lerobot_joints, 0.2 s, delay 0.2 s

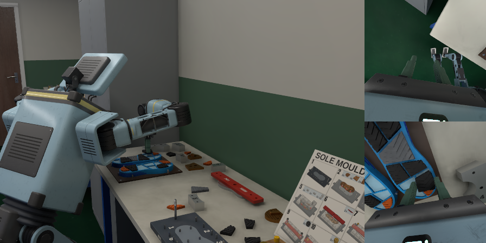R joints 134 36 -100 109 99 -85 115, 478 -140 56, 0 0 -100, 69 73 0, 45. L joints 136 62 -84 134 108 -98 -123, 362 250 124, 0 0 -100, -28 -96 0, 44. Torso joints 356. Base. Camera -918 -1251 584, 82 53 -21, 54 -84 -1
{"right_j1.pos": 133.6, "right_j2.pos": 35.7, "right_j3.pos": -99.8, "right_j4.pos": 108.9, "right_j5.pos": 99.4, "right_j6.pos": -84.5, "right_j7.pos": 115.4, "right_grip.pos": 41, "left_j1.pos": 135.5, "left_j2.pos": 62.3, "left_j3.pos": -84.5, "left_j4.pos": 134.0, "left_j5.pos": 108.0, "left_j6.pos": -98.2, "left_j7.pos": -123.0, "left_grip.pos": 40, "t1.pos": 355.8, "forward.pos": 0.0, "left.pos": 0.0, "turn_left.pos": 0.0}

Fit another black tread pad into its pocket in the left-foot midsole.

{"right_j1.pos": 133.0, "right_j2.pos": 35.8, "right_j3.pos": -100.0, "right_j4.pos": 109.0, "right_j5.pos": 98.7, "right_j6.pos": -84.0, "right_j7.pos": 115.3, "right_grip.pos": 36, "left_j1.pos": 135.5, "left_j2.pos": 62.3, "left_j3.pos": -84.4, "left_j4.pos": 134.0, "left_j5.pos": 108.0, "left_j6.pos": -98.1, "left_j7.pos": -123.0, "left_grip.pos": 40, "t1.pos": 355.9, "forward.pos": 0.0, "left.pos": 0.0, "turn_left.pos": 0.0}
